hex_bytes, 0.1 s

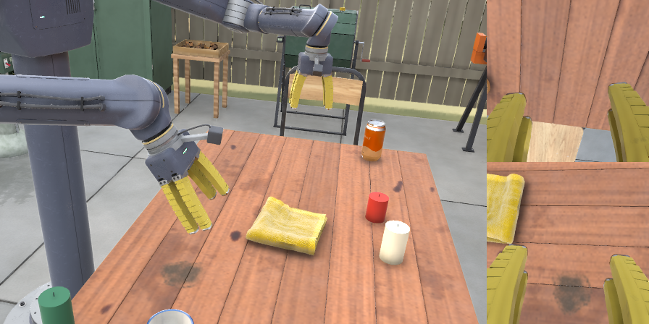R -43 463 746, 52 85 0, -26 15 -95, 81. L 217 447 1324, 0 100 0, -100 0 -5, 81. Camera 1370, 2 44 90, 100 -4 0

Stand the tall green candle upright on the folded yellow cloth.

7888FD78E7C57CC82245C800800800800800800465
